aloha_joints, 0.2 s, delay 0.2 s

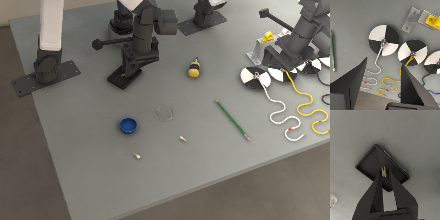R joints 68 8 120 52 92 -11, 164 -83 17, 2 -3 -100, -98 19 -3, 20. L joints 0 28 72 83 88 0, 398 295 115, -5 -3 -100, -2 100 -3, 75. Camera 897 -545 911, -47 42 -77, 55 83 11
[-0.005, 0.482, 1.260, 1.449, 1.536, 0.009, 1.00, 1.181, 0.145, 2.099, 0.914, 1.602, -0.196, 0.27]

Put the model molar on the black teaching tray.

[-0.005, 0.482, 1.260, 1.449, 1.536, 0.009, 1.00, 1.181, 0.046, 2.001, 1.107, 1.608, -0.196, 1.00]
